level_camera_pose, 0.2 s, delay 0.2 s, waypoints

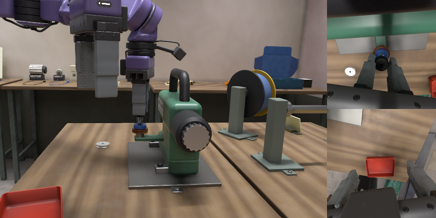R -101 46 415, 0 100 0, 49 0 -87, 94. L -51 128 649, 0 100 0, -12 0 -99, 26. Base. Camera 262, 1 19 98, 100 -3 0
R475512354500600500549500413094 L487532412500600500488500401026 B500500500

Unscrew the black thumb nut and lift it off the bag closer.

L487532412500600500567500426000
